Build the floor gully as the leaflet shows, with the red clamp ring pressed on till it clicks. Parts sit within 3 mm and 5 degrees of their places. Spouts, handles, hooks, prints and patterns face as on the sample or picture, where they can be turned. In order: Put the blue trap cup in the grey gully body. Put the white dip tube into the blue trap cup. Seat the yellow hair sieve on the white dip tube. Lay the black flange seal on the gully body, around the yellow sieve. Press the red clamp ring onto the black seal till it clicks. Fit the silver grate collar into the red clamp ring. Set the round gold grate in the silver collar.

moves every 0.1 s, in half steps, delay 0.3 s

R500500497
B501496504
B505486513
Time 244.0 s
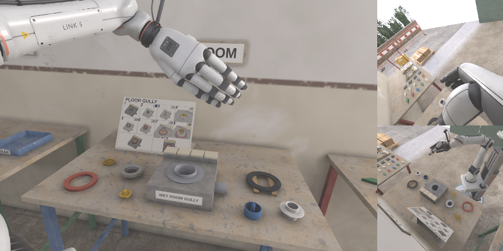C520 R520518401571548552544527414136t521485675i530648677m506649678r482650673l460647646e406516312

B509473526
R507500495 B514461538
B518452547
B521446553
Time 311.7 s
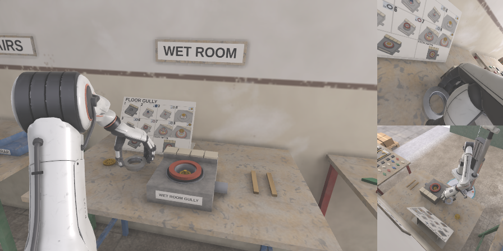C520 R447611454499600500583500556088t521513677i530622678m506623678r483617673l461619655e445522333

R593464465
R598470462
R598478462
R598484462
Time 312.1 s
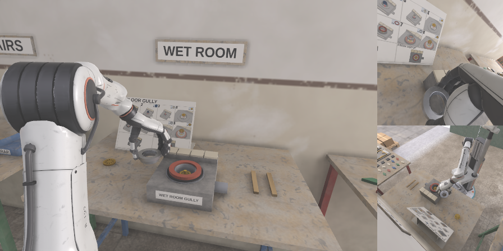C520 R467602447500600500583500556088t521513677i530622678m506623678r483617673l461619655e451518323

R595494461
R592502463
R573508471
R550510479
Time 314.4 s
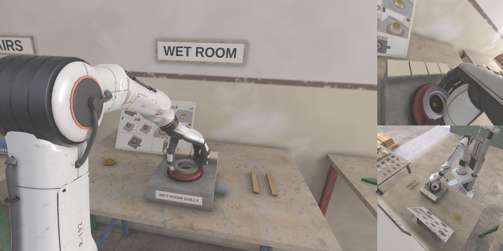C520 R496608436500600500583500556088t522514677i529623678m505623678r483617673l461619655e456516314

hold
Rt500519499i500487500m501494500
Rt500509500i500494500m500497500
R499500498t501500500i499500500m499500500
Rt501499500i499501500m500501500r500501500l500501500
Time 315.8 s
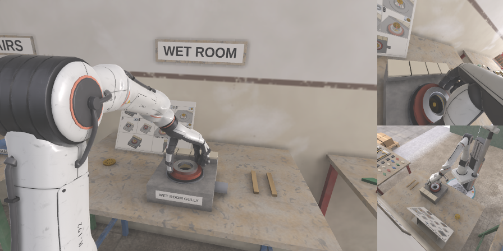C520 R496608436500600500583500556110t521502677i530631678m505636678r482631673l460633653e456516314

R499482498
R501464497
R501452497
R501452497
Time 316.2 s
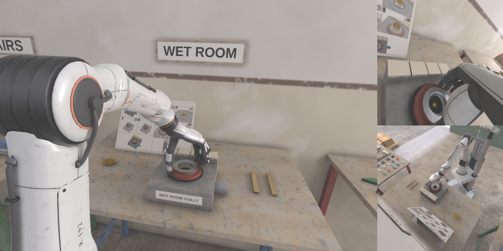C520 R496606436500600500583500556108t521502677i530631678m505632678r482632673l462631653e456516313

R501466497
hold
hold
hold
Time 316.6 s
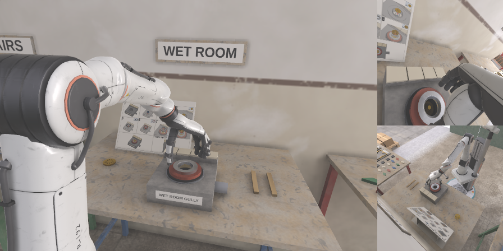C520 R496598436500600500583500556108t521502677i530631678m505632678r482632673l462631653e456516311

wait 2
Rt500498500i498503500m500489498r500497500
Rt500492500i496509500m500466486r500470494l501489503
Rt500487499i493513499m502441458r501442472l505449497
Rt501486498i494512498m503447440r503436439l509427465
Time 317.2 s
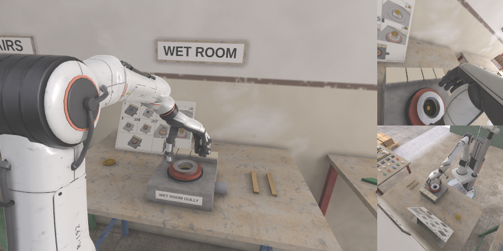C520 R496598436500600500583500556107t521500677i529634678m505623676r482628673l462630654e456516311

Rm503472454r503461436l507446432
Rt500496499r502488462l502483440
Rm501498491l499501473
Rm500500493r500500497l500503493
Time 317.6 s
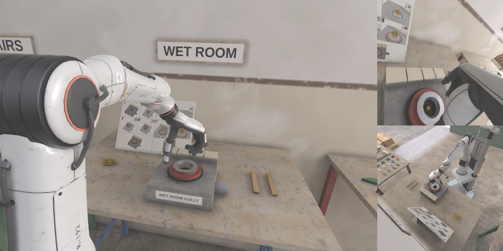C520 R496598436500600500583500556098t522485675i522648676m508563617r485557612l471553615e456516311

Rr500500497l501500497
Rr500500497l501500498
R492496502502500499500t500510502i499489502r500501495l500500498
R472496511503500498500t500516502i499484502
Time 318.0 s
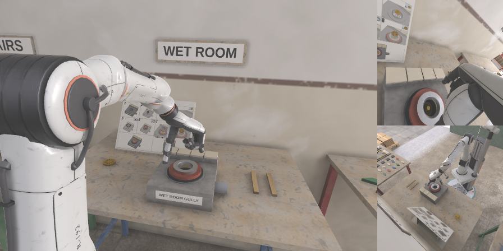C520 R496598436500600500583500556099t521484675i522648676m509562606r486556598l470555586e456516311

R448498522508498498500t500515501i500485501
R423508534517498497500t500511500i500489500
R407516538526498497500t500510500i500490500
R402524538533498498500t500512500i500489500
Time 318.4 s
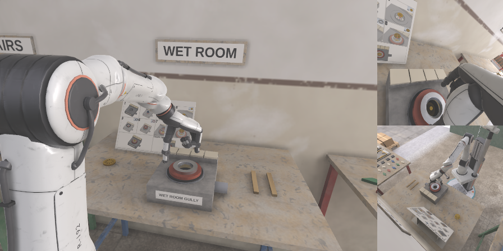C520 R491598439501600503583498556076t521500677i521632678m509562606r486557594l470555584e455516312

R404526537534496499500t500511500i500489500
R402532538531496503500t500509500i500489496
R408532540521496504500t500508497i500489489
R406532545513496507500t500509491i500495492
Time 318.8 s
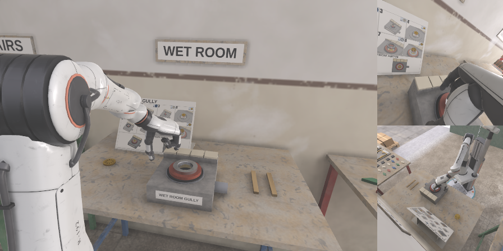C520 R468603450503596527581482555053t521515677i521616678m509562606r486557594l470555584e453516312

R407530547506494506500t501505496i500499499m500500499
R409532546499494507500t500503503i501495500m500500497r500500498l501501498
R409532546494496506500t499495506i500499497m500499500r500499500l501500500
R410530548486496503500t500499499m500500501r500500501l500500501
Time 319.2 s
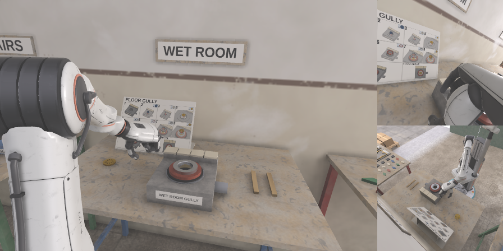C520 R449609459500594534580480556039t522525671i521608670m509562606r486557594l470555584e449518321

R411530549479496503500t500502491r500500501
R412528551472496499500
R415530549471498498500t500504498i501496500m500500499r500500499
R420528545474498498500t500500498i501500500m501500500r500500499
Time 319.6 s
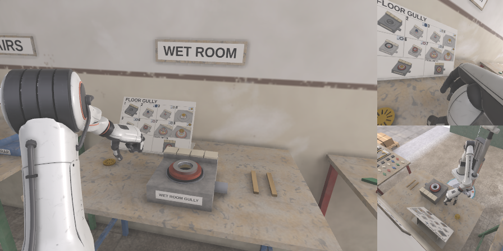C520 R429617469497597524580487559039t522524672i521607667m509562605r486557594l470555584e441525337

R423528543477498496500i500501500m500500501r500501500
R433522535485496497500m500500501r500500501
R448518526494498501500
R469508515
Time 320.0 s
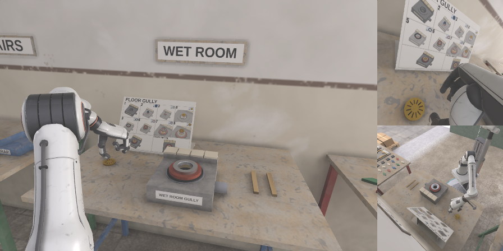C520 R411624478500600503579498562036t522526667i522606667m509562606r486557594l469556585e429541357

R489502504501498502500
hold
hold
hold
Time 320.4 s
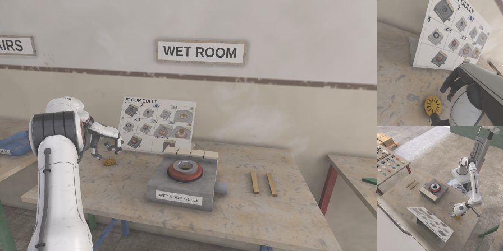C520 R404627482500600499578500563037t522526666i522607667m509562606r486557594l469556585e424549363

hold
R502496499
hold
R502496499
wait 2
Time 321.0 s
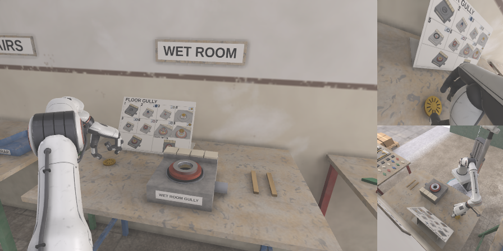C520 R404627482500600500578500563037t522526666i522607667m509562606r486557594l469556585e425549363

R503512496
R502526495
R500530496
R499526498
R501524497
R501520497
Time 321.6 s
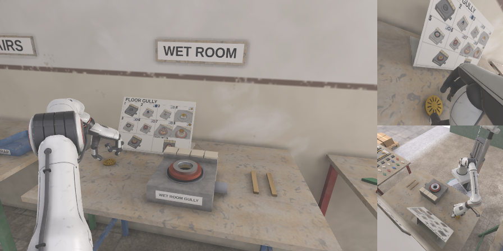C520 R404631482500600500578500563037t522526666i522607667m509562606r486557594l469556585e424549364

R501510497
hold
hold
R502504499t501505491i501495491
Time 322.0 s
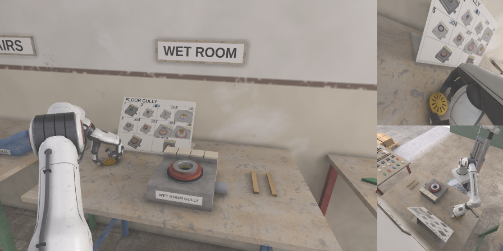C520 R404635482500600500578500563037t521526666i522607667m509562606r486557594l469556585e424550364

hold
R501502497t501504491i501496492
Rt500501502i500499501m500500499r500500499
R501496497t500504502i500496500m500500497r500500497l501500498
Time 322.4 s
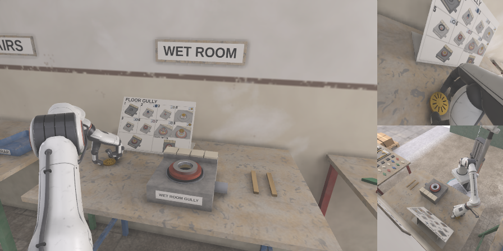C520 R404636482500600500578500563030t522531657i523602658m509562606r486557594l469556585e424551364

Rt501505500i501495498m500499495r500500496l501500496
Rt501504498i501496497m500500496r500500496
Rm500500497r500501497l500501498
Rt500505499i501495499m500500497r500501497l500501498
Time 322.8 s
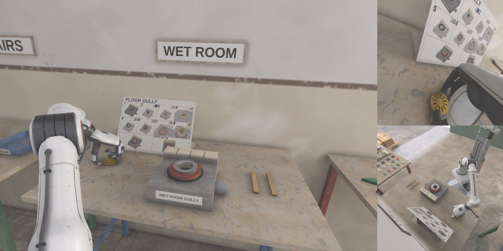C520 R404636482500600500578500563029t523531659i523602659m509562603r486557592l470556582e424550364

Rt500506498i501494498
R501494497
Rt500508497i501493497m500501498r500501498l501500498
hold
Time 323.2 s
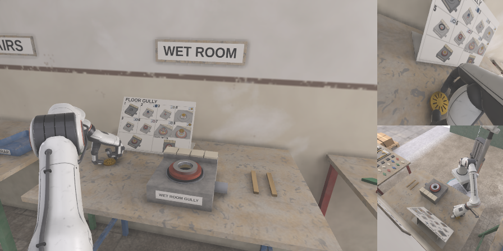C520 R404636482500600500578500563029t523531658i523602658m509562599r486558588l470557579e424550364

hold
Rt500510497i501491497m500500498r499501498l500501499
R501494497
Rt501511497i502490497m500500498r499501498l500501499
hold
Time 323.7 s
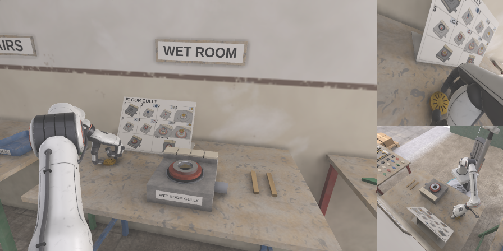C520 R404636482500600500578500563030t523531658i523602658m509563596r486559586l470557577e424550364

Rt501512496i502488496m500500498r500501498l501500498
hold
Rt501514496i501487496m500501498r500501498
hold
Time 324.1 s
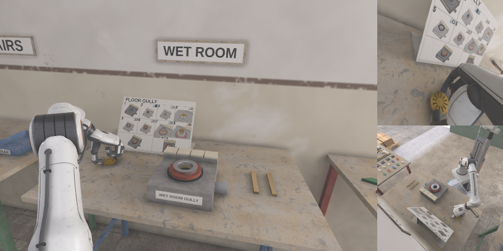C520 R404635482500600500578500563030t523531658i524602658m509563593r486560583l469558575e424550364

Rt501515495i502486495m500500498r500501498l500501499
hold
Rt501516494i502485494m500500498l500501499
R501496497
Rt501517494m500501499r499501498l500500499
hold
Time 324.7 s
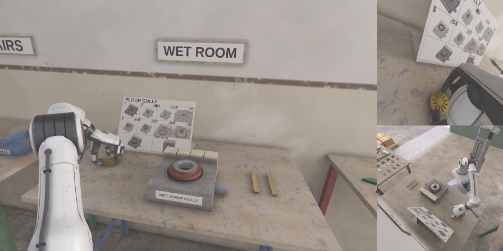C520 R404636482500600500578500563030t523531658i523602658m509563590r486560581l469559574e424550364

hold
R508484493
R518470488
R544458476
R567458465
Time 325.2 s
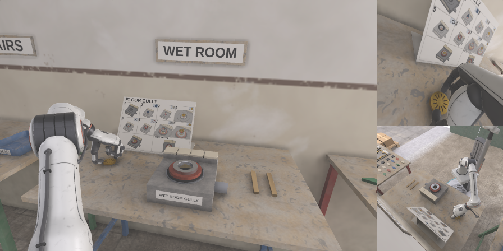C520 R405634481500600500578500563030t523531658i523602658m509564590r485561580l468559573e424549364

R584456458
R588458453
R587460454
R588460453
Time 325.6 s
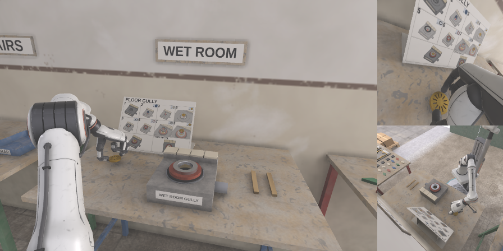C520 R420625474499600501578500563030t523531658i523602658m509564590r485561580l468559573e432538355

R588462453
R588464453
R591464454
R589466455
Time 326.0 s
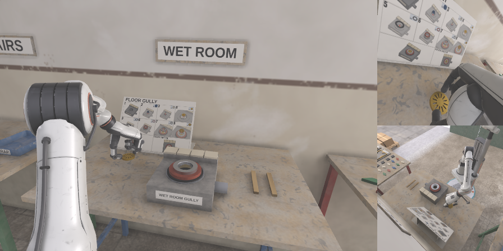C520 R439617464499600501578500563030t523531658i523602658m509564590r485561580l468559573e442527343

R593466453
R592468451499502498500
R592470451
R592472451
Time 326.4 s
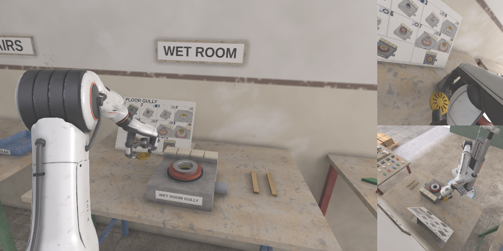C520 R456611456499600500578500563030t523531658i523602658m509564590r485561580l468559573e449521331

R593474453
R591480454
R593486453
R588494453
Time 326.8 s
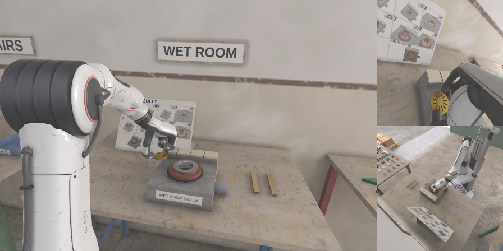C520 R476606446499600500578500563030t523531658i523602658m509564590r485561580l468559573e454517320

R569502464499500498500
R547506474
R523504487
hold
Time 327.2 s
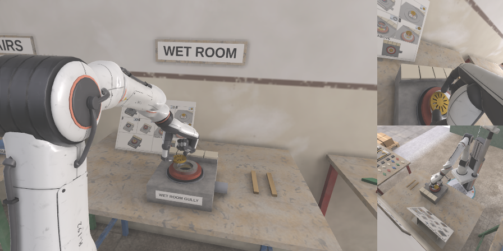C520 R495605437499600500578501563030t523531658i523602658m509564590r485561580l468559573e456516312

hold
hold
hold
hold
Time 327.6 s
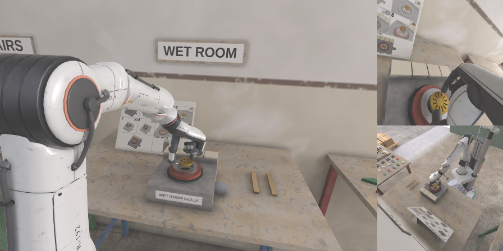C520 R497606436500600500578500563030t523531658i523602658m509564590r485561580l468559573e456516312

hold
R501498497
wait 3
R499506498
R499514498
R499516498
R501512497
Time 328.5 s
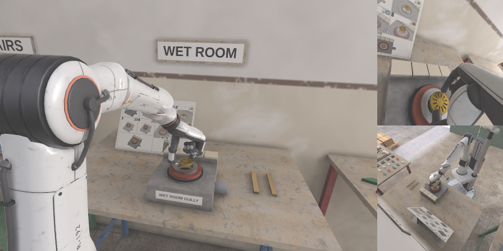C520 R497606436500600500578500563030t523531658i523602658m509564590r485561580l468559573e456516312

R501506497
hold
hold
Rt500513496i502488496
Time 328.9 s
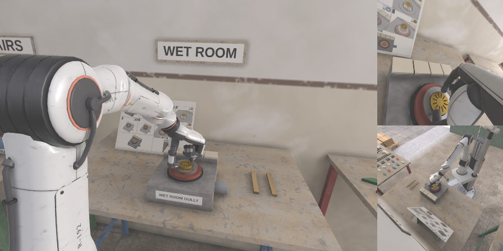C520 R497610436500600500578500563030t523531658i523602658m509564590r485561580l468559573e456516313

Rt500504499i501496499
R501494497t500499501i500500501
R501492497t498499503i499502503
R501492497t498498504i499503505
R501492497t497499502m500498506r500500504l500500503
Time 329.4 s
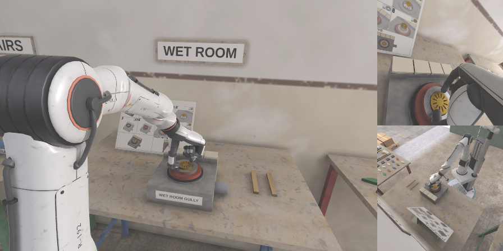C520 R497610436500600500578500563031t523531658i523602658m509564590r485561580l468559573e456516313

R499478498t498499502m500498510r500499506l501497507
R500462496502500499500t499499501m500498511r501495507l501498504
R498444488508500498500t501499500m500500508r500497507l501498507
R494436476513500495500t502499500m500500505r500501505l501499506
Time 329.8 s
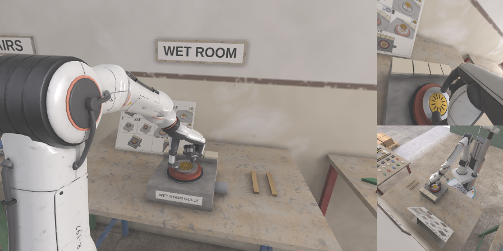C520 R497607436500600500578500563033t520529662i522605663m509562596r485560583l468558576e456516312

R490440465518500495500r500501505l501498504
R488454458522500495500m500500502l501500502
R491468464519500494500l501500501
R493480474513500495500r500499501
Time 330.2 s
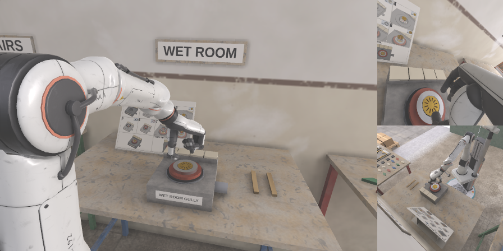C520 R495595432503600509578492562034t521528662i522605663m509562604r486558591l469555584e454515300

R496490489506500499500
hold
hold
R502500499
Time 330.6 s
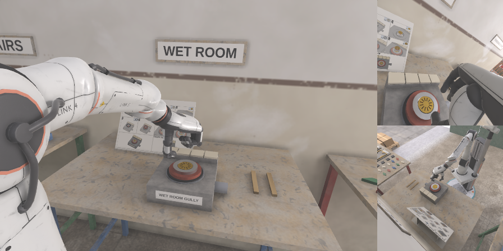C520 R494590427507598521577482561034t522528662i522605663m509562605r486557594l470555584e452516288

hold
hold
hold
hold
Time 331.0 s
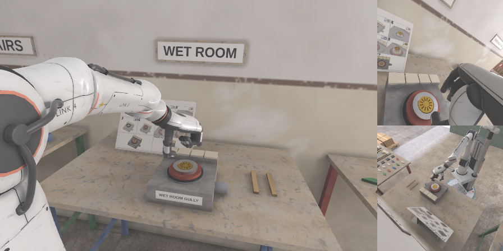C520 R494590427506598520577483561034t522528662i522605663m509562605r486557594l470555584e452516289

hold
hold
hold
hold
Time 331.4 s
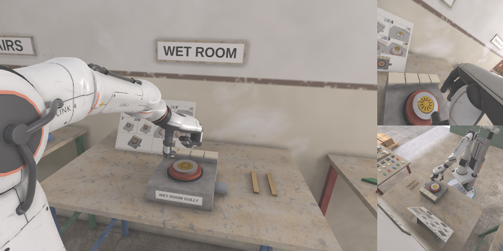C520 R494590427506598520577483561034t522528662i522605663m509562605r486557594l470555584e452516289

hold
hold
hold
hold
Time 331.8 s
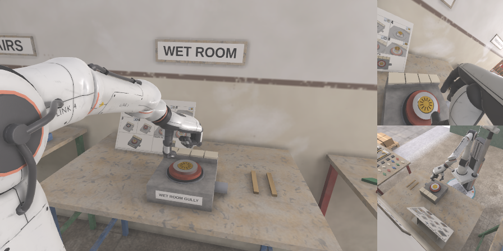C520 R494590427506598520577483561034t522528662i522605663m509562605r486557594l470555584e452516289

done
